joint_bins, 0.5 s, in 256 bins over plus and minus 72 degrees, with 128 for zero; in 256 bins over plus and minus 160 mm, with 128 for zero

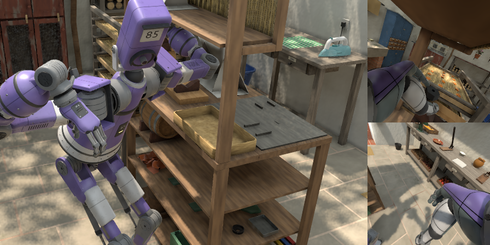R joints 126 116 -47 128 -58 98 -157, 240 -367 258, -18 18 -97, 98 5 -17, 80, tips 15 -1 124, 21 95 125, 4 94 125, -12 95 122. L joints 91 75 95 102 -44 -52 23, -281 702 299, -23 85 -47, 97 16 -19, 29, tips 15 -16 125, 14 -77 125, 6 -43 71, -10 -40 63. Torso joints 363. Base. Camera 1037 -1126 864, -48 76 -44, 83 55 5

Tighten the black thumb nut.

128 128 128 128 128 128 128 213 128 128 128 128 128 128 128 128 128 128 128 128 129 123 122 119 89 139 169 4 129 116 125 129 141 125 128 128 125 128 128 126 128 128 128 128
